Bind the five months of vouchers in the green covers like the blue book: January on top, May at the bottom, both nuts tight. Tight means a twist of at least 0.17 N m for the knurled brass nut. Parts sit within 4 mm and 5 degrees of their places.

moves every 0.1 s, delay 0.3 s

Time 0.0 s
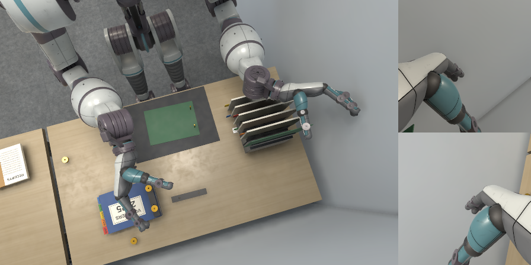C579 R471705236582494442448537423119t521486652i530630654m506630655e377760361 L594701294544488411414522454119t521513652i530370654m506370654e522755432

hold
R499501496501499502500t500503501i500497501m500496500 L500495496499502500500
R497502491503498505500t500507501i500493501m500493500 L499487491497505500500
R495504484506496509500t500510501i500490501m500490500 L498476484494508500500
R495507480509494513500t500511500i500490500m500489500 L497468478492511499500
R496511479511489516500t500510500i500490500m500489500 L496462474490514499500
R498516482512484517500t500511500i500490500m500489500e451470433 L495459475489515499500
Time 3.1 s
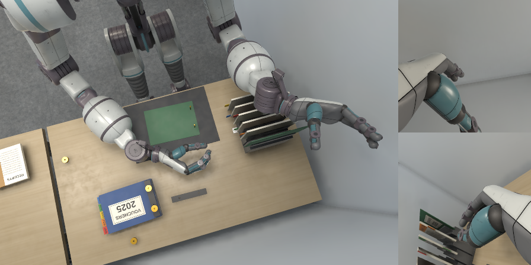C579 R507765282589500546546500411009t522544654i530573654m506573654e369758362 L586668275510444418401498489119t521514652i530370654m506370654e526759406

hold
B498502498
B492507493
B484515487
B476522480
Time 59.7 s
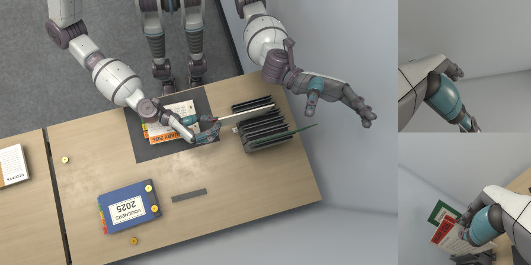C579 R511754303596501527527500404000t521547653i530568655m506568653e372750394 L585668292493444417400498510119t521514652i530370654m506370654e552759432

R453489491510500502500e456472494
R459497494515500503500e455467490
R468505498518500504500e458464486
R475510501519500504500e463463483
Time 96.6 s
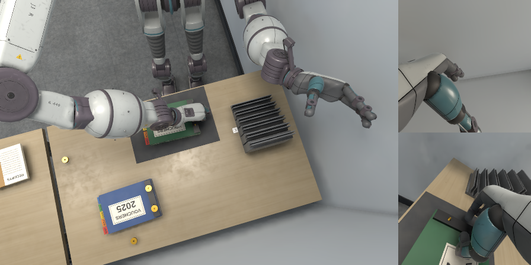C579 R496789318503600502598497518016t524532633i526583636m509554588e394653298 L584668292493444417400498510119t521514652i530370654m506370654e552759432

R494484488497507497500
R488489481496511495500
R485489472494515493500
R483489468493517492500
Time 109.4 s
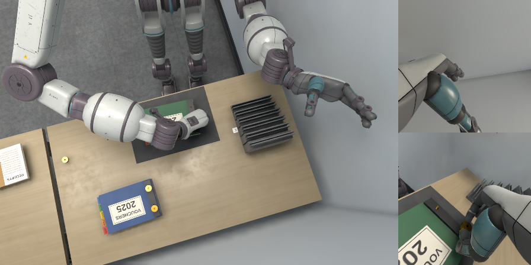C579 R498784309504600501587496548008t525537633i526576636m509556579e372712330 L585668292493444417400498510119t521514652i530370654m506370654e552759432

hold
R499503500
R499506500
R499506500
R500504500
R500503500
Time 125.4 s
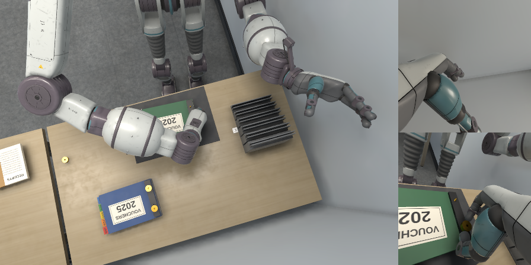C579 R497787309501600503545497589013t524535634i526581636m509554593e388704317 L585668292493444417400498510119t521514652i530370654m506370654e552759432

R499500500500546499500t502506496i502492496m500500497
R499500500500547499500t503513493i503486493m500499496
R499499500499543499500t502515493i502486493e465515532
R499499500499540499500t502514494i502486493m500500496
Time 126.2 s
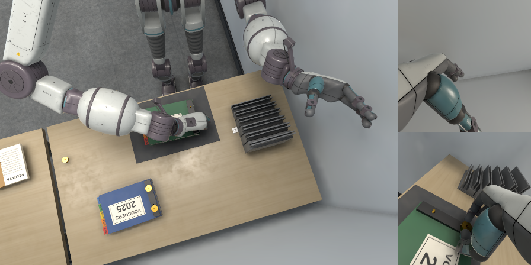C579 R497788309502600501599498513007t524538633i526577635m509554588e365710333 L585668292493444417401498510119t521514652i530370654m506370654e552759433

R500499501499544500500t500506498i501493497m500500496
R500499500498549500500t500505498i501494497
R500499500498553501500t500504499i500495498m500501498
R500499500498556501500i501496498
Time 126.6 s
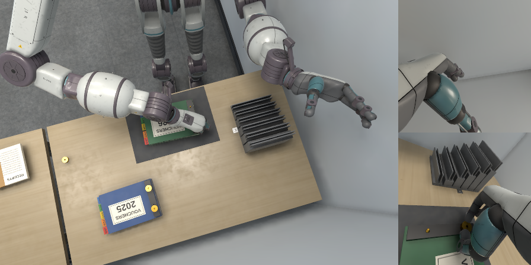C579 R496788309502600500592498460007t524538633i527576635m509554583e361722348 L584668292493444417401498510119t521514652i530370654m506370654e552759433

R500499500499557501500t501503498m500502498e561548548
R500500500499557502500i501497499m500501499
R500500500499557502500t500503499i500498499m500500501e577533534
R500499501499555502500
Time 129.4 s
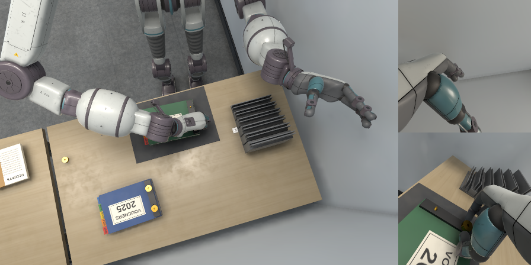C579 R496788308502600500595498531014t524534634i526582636m509555593e367706328 L584668292493444417400498510119t521514652i530370654m506370654e552759432

R502499502501480501500
R501499502501512501500
R498500502500536501500t500499499i500496499
R498500502500546500500t501508495i502488495m500499497e457502521
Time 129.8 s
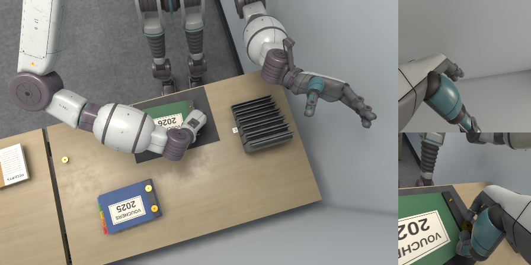C579 R497788309503600503552496586009t524538634i526580636m509555593e386705318 L585668292493444417400498509119t521514652i530370654m506370654e552759432

R499499502500546500500t503517491i504481490m500499496
R501499501500542499500t503519491i504481490e465513530
R501498499499540499500t503518492i503482491m500500496e471522536
R500498500499539499500t502516493i502484492m500500496
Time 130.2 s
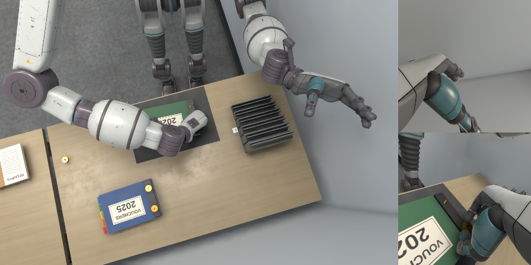C579 R496788309501600502587498550007t524538632i526578635m509554591e371706326 L584668292493444417400498510119t521514652i530370654m506370654e552759433

R500498500499539499500t502513495i501488494m500500496
R501498500499539499500t502510496i502490495m500500496
R501498500498542500500t502507497i502492496m500500496
R500498500498545500500t501505498i501494497m500500496
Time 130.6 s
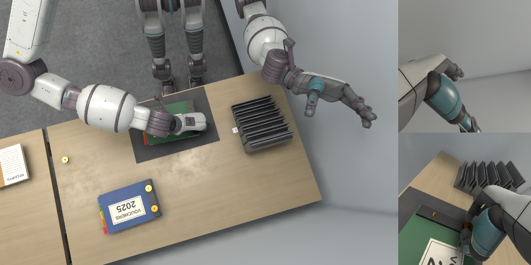C579 R496788309502600501600498503005t524539632i527576635m509554587e364713336 L585668292493444417401498510119t521514652i530370654m506370654e552759432

R500498500498549499500t501504499i500495498m500500496
R499498500498553500500t501503499i500496498m500501497
R499498501498555501500t501502499i500496498e548553555
R499498501498556501500t501501499i501497498m500501499
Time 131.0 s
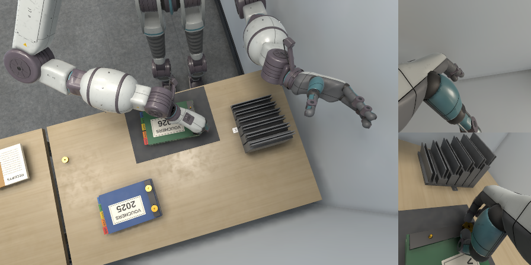C579 R496788309502600500580498440006t524539632i527576635m509554581e365732359 L585668292493444417400498510119t521514652i530370654m506370654e552759433

R500499501498557501500t501501500m500501500e569541543
R500499502499557502500m500500501
R500498502499555502500m500500502e579525530
R500499503499552502500t500503499i500496498m500500501
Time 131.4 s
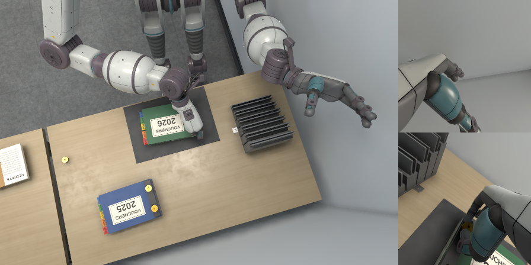C579 R496788309501600498526498403007t524538633i526577635m509555579e380748375 L585668292493444417400498510119t521514652i530370654m506370654e552759432

R499499503499541502500t500502499i500498499e559509515
R499499503499522502500t500500499i500501500m500500499
R499499502499508502500t500499500
Rt500499500i500501500
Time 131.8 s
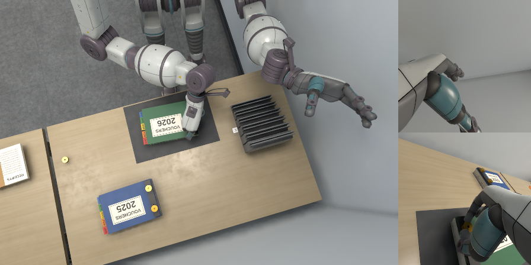C579 R496789310499600498445498417008t525538633i527577635m509555580e415760390 L585668292493444417400498510119t521514652i530370654m506370654e552759432

Rt500499500i500501500
Rt500498500i500501500
Rt500496500i500503499
Rt500497500
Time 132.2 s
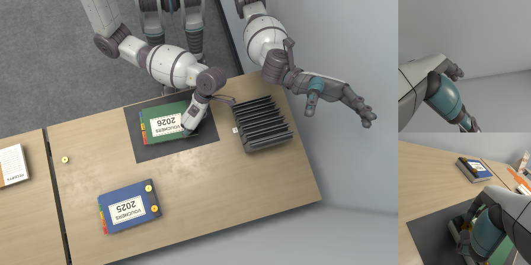C579 R495788310497600497435496424010t525537633i527579636m509555579e418760390 L584668292493444417400498510119t521514652i530370654m506370654e552759432

R499500500500501500500t500499500i500503499
R498500500500503500500i500501500m500499504
R498500500500494500500i499500500m500500507
R499500500500480500500m500500507
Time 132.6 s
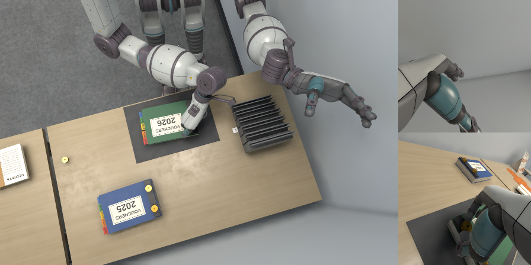C579 R495788310497600497435496424015t525534633i527582635m509555579e418760390 L585668292493444417400498510119t521514652i530370654m506370654e552759432

R498500499500466500500m500500508e449492486
R498500498501455500500m500500506
R498499498501449499500m500500505e426478472
R500500499501447499500
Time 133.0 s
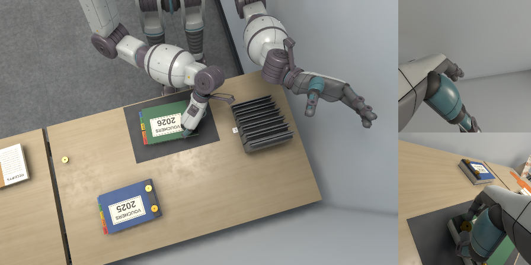C579 R495788310497600497443496418014t524534633i526582635m509555585e414759390 L585668292493444417400498510119t521514652i530370654m506370654e552759432

R500499499501447498500
R501499499501446498500e436458458
R500499499501446498500
R500500498502447498500
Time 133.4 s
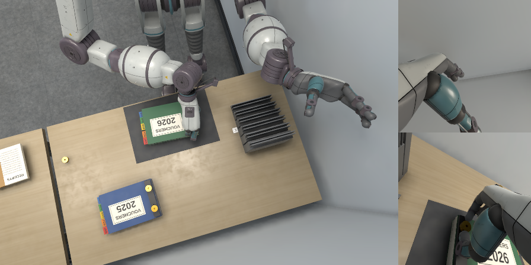C579 R495789310498600497507497400014t525534633i526582635m509555592e387752379 L584668292493444417400498510119t521514652i530370654m506370654e552759432

R500499498502450498500
R500499498502453498500
R500499499502456498500
R501499498502459499500
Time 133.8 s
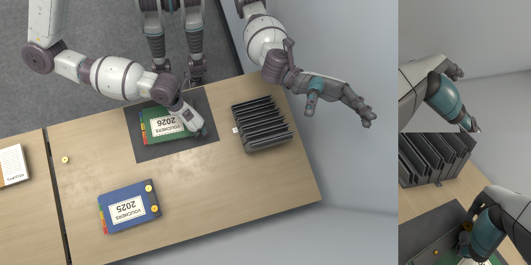C579 R495789309500600497573498432014t525534633i526582635m509555592e365734361 L584668292493444417400498510119t521514652i530370654m506370654e552759432

R501499498502460499500
R501500498503460499500
R502499499503460500500
R502499499502459500500
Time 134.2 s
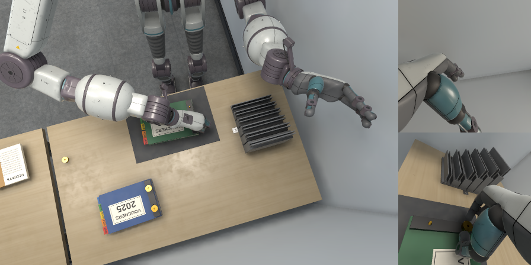C579 R495788309502600498600498495014t525534633i526582635m509555592e362712336 L584668292493444417400498510119t521514652i530370654m506370654e552759432

R502499500501454500500
R502499500501451500500t500501500i500499500
R503499501502456501500t500505500i501496500
R503499501501467501500
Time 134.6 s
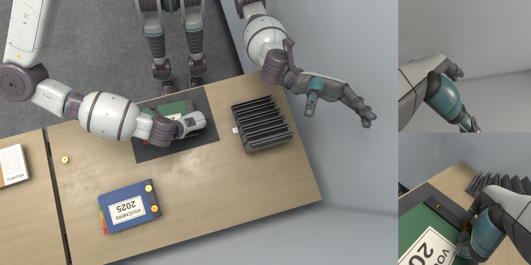C579 R496788309502600501590498543014t525534633i526582635m509555592e370707327 L584668292493444417400498510119t521514652i530370654m506370654e552759432

R501499502501493501500i500496500
R500499502500519501500t500501499i500497499e482501508
R498500502500539501500t501511495i502490495m500500497
R499499501500548500500t502519491i503483491m500499496
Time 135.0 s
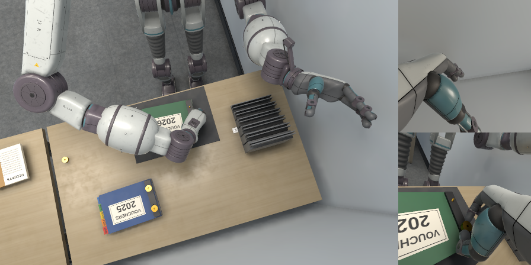C579 R496788309502600503550497586010t525537633i526579635m509555592e386706319 L585668292493444417400498509119t521514652i530370654m506370654e552759432

R499500501500547499500t503520491e457503524
R499499501499542499500i503484493m500500496
R500499501499539499500t504518492m500500496
R500499501499538499500t504517493i503485494m500500496
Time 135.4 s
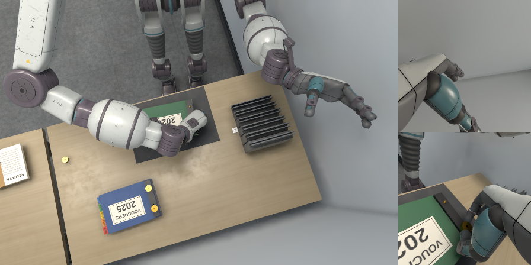C579 R496788309501600503582498557008t523537632i527577634m509555590e375707325 L584668292493444417400498510119t521514652i530370654m506370654e552759432

R500500501499537499500t503515494i502487495m500500496
R500500501499537500500t503513494i502489495m500500496
R501500501499540500500t503512495i501490495m500500496
R501500501499543500500t503510496i502491496
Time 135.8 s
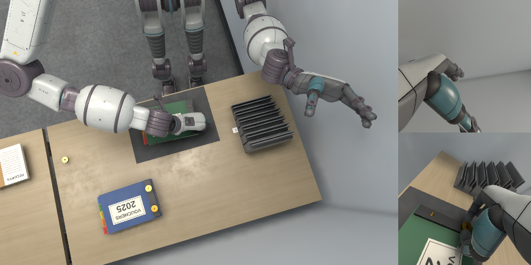C579 R496788309502600501600498503007t523538633i527577634m509554585e363710334 L585668292493444417400498510119t521514652i530370654m506370654e552759432

R500500501498547500500t502509496i501493497m500501498
R500500501498552500500m500501498
R501500501498556501500e544554553
R501499500498557501500m500501499
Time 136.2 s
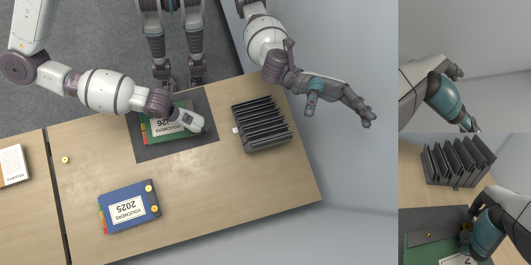C579 R495788309502600500582498443008t524537633i527577635m509554580e363729355 L584668292493444417401498510119t521514652i530370654m506370654e552759432

R501499500498557502500t502509497e567544542
R501500501499557502500
R501499501499556502500e578530530
R500500501499553502500
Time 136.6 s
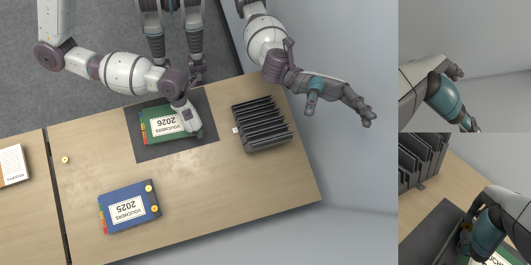C579 R495788309501600498529498404008t524537633i526577635m509555579e376745371 L584667292493444418400498510119t521514652i530370654m506370654e552759432

R500500502499542503500t501505498i500496499
R500500502499524503500t500501500i500499500
R499500501500503502500t500499500i500500499e504500498
R499500500500483501500t500499500i500500499e475495490
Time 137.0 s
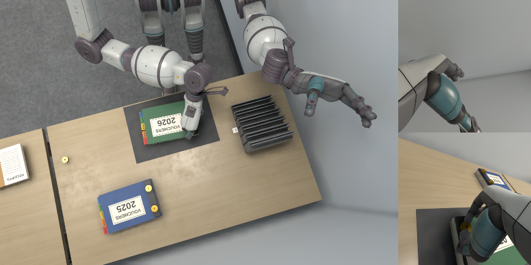C579 R495788310499600498447498415009t524537633i526577635m509556578e411759386 L585668292493444417400498510119t521514652i530370654m506370654e552759432

R498500499500467500500t500499500i500500499
R499500499500454500500t500498500i500501500e434483478
R499500499500447499500t500497500i500503500
R500499499501444499500i500502500e424466466
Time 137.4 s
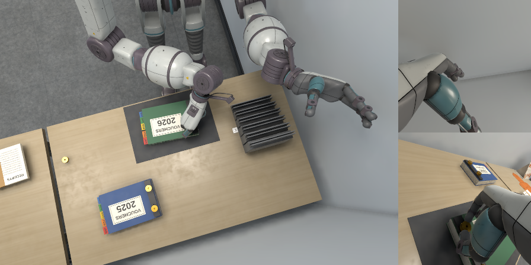C579 R495788310497600498451496413011t524536633i526578635m509556578e405757384 L585668292493444417400498510119t521514652i530370654m506370654e552759432

R500499499501444498500t500499500
R501499498501443498500e437451455
R500500499502445498500t500501500i500501500m500499504
R500498498502448498500m500499506
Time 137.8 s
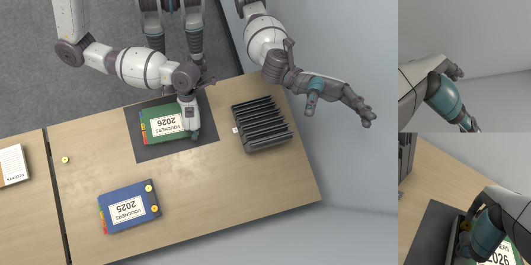C579 R495788310498600497522497403015t524533633i526581635m509556578e377745370 L584668292493444418400498510119t521514652i530370654m506370654e552759432

R501499499503451498500m500499507
R501499499502456498500
R501499498502460498500m500499505
R500499499503462499500m500500505
